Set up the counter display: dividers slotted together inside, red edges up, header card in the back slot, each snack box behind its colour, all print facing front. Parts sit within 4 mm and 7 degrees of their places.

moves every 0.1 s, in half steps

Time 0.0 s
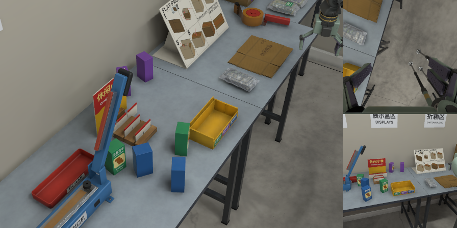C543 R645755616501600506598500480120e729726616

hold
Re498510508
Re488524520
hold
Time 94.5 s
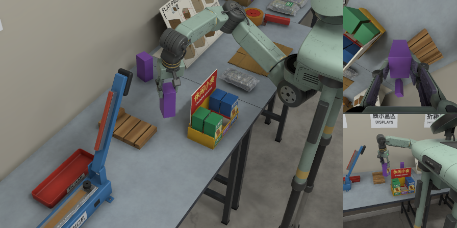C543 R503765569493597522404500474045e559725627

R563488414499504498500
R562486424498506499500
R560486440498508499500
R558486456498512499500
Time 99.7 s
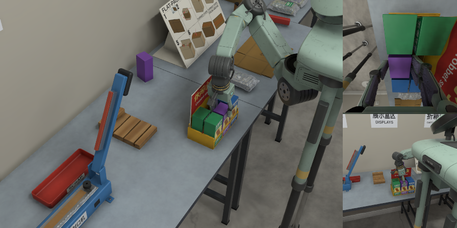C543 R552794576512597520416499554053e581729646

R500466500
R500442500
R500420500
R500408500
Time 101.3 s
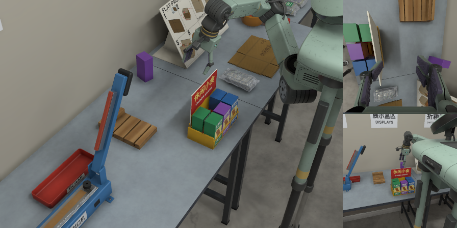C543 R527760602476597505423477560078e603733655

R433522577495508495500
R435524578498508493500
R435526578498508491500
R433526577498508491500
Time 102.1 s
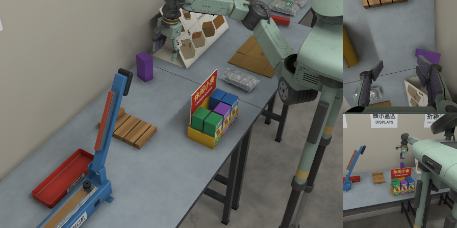C543 R498770637490599502429491570078e589740654

R431526579498508491500
R433526579498508491500
R434526575500508492500
R436526574500508492500
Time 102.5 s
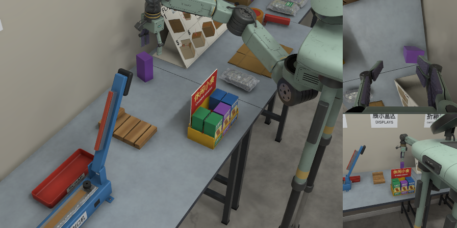C543 R484776654497600500433498574078e574741647

R440528567500508494500
R462534541501506496500
R483538516
R495526503
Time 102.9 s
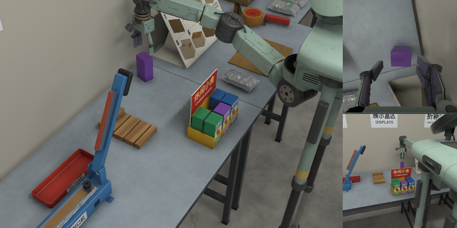C543 R477784662500600499436501576078e561744639

hold
hold
hold
R499516502
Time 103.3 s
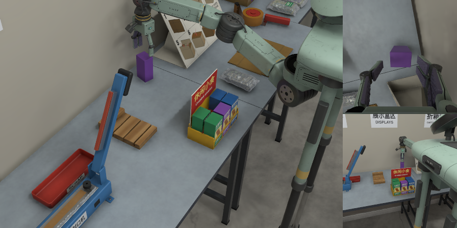C543 R477784662500600500436500576078e562744640

R498534506
R499540504
R499532502502500501500
R500516500
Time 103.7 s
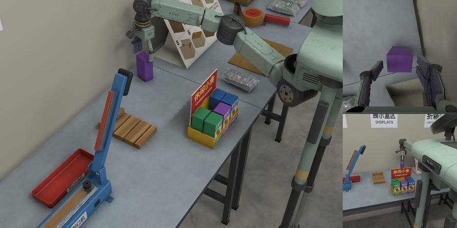C543 R477792663500600501436499576078e563748642

hold
hold
R500500500500500500479
hold
hold
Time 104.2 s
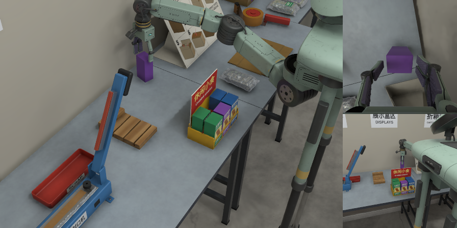C543 R477792662500600501436499576073e564748642

hold
hold
hold
hold
hold
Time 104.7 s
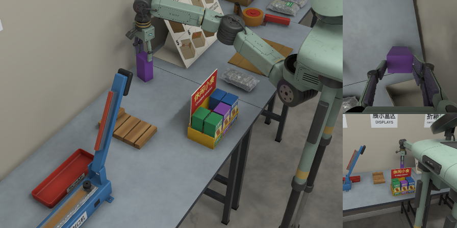C543 R477792662500600501436499576059e564748642

R500484500
R500464500
R501434498
R505414497500502500500
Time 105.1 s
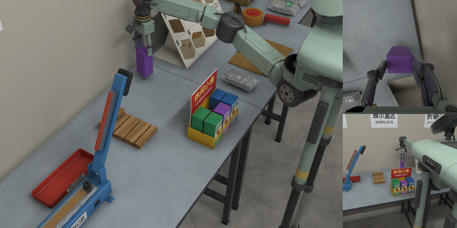C543 R477785662500600501436499577059e562745640

R522416489500508500500
R543436479500516500500
R567456466500526500500
R587470455500534500500
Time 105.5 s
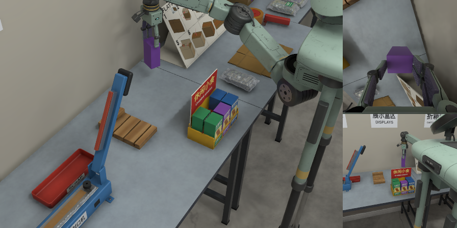C543 R488769656500600501448499585059e570737644

R599474448500536500500e605476549
R599478448498536499500e600472536
R599480448496536499500e595472526
R597480450496536499500
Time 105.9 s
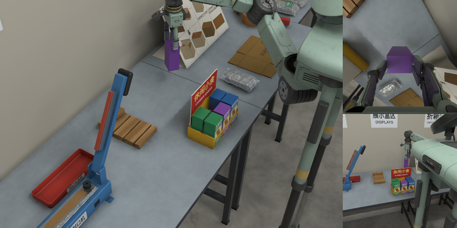C543 R507765647499600502469498595059e593732652

R599478450499538498500
R601476449499538498500
R599478448498536499500
R600478446498536499500
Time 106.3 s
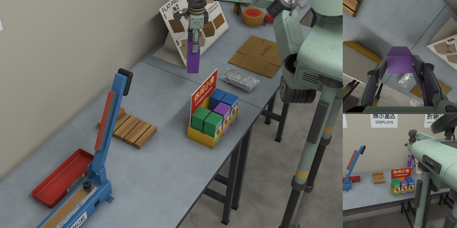C543 R531760634499600502500498600059e612726654

R599478448497538497500e578492496
R597478450497536497500e574494493
R599478448499536498500e583484483
R595478449499536498500e581484478
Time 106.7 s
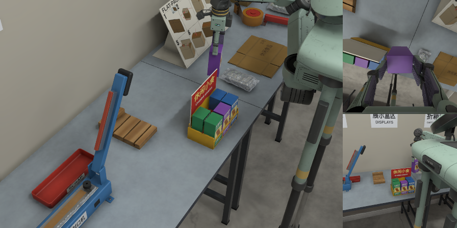C543 R552755623500600502526499596059e630723651

R588480445498536499500e564498484
R575482446498532499500e545508494
R552486446499528498500e519502497
R526492441499522498500e494494498
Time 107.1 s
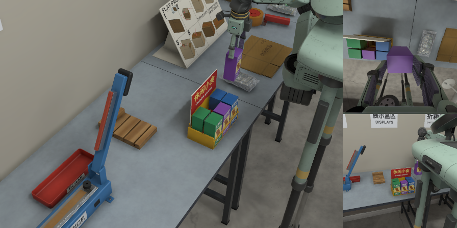C543 R566751612500600501548499588059e641723649

R499498435499516498500e466486501
R477502434498512499500e449476498
R451506429498508499500e427464493
R435510428e394478500
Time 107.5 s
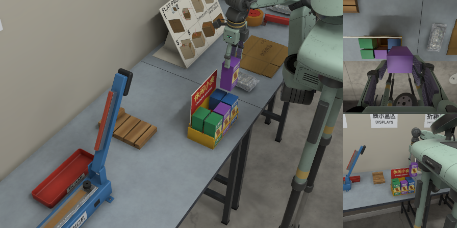C543 R559752597501600501554498584059e630718648

R422512429e363504508
R421516433e356520504
R440526446e395518498
R465532468e449510498
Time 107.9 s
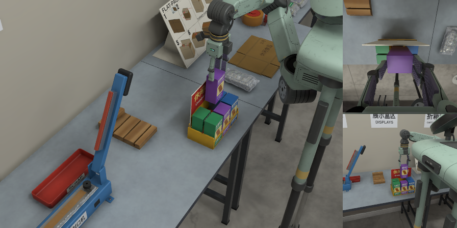C543 R545756585502600501554498584059e603719648

R485522488
R496508499499500502500
hold
R500498500
hold
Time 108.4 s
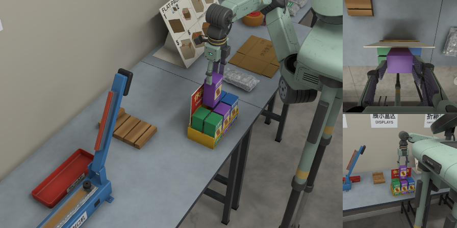C543 R543759583501600501554499584059e601720648

hold
R497516503
R495534505498500501500
R497552503
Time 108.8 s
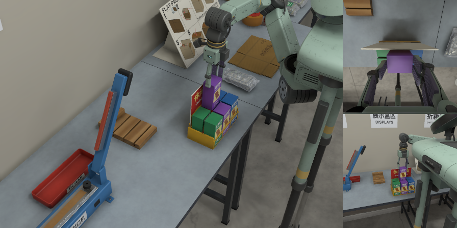C543 R542764584500600500554500584059e601721649

R498562501
R500560500
R500554500
R500544500
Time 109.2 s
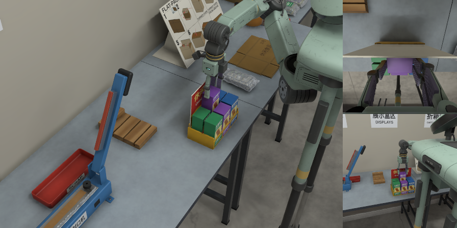C543 R542777584500600500554500584059e601726652

R500536500
R502540501e495518505
R500546500e494520507
R500538500e495516505
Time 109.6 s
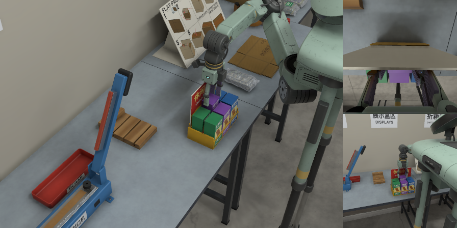C543 R542786584500600500554500584059e600730653

R500524500
R500510500
hold
hold
R500500500500500500508
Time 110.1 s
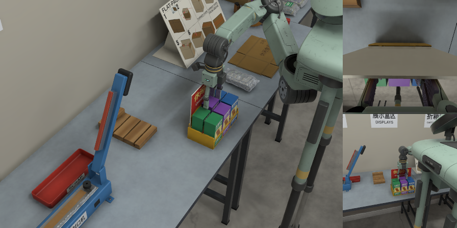C543 R542788584500600500554500584059e600731654

hold
hold
hold
hold
hold
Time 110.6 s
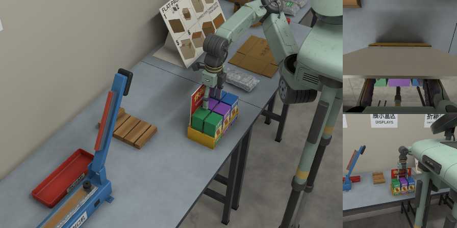C543 R542788584500600500554500584067e600731654

R500482500
R502462501
R505436497501500502500
R510420492501500504500
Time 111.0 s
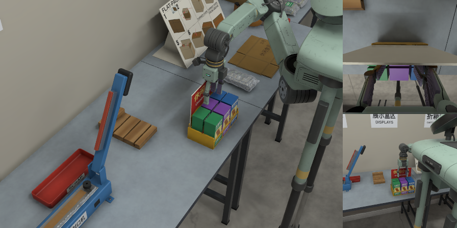C543 R543780584499600500554500584067e601728653

R528422481500500515500
R546430467499500525540e546484500
R559438460500500531540e551490502
R561448459499500533540e549492501
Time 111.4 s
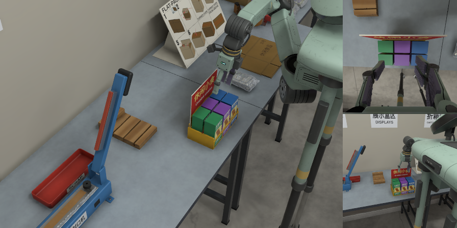C543 R550766579486599500554508584072e610723652

R548462468499500525537
R531478479500500515500
R513490489498500506500
hold
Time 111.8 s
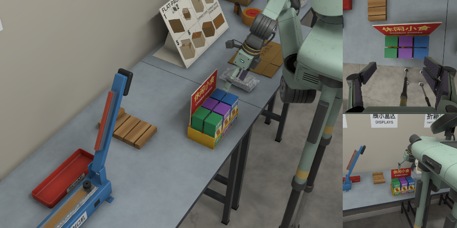C543 R559759572469595501552516584109e615722652

hold
R500500500500500500500
R500500500
hold
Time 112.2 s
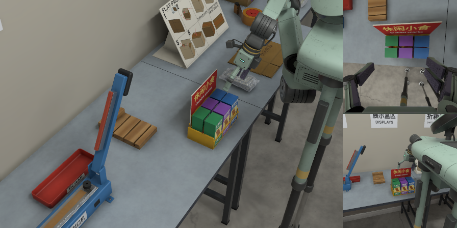C543 R559759572469595500552517584112e615722652

hold
hold
hold
hold
